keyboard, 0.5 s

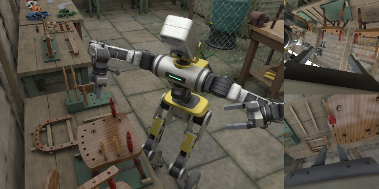R -205 673 931, -18 98 -8, 38 -1 -92, 34. L 370 615 715, -92 34 20, -21 0 -98, 110. Base. Camera 1089, 2 58 81, 100 -3 0

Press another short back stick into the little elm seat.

R> a51 f47 w119 k1 j1
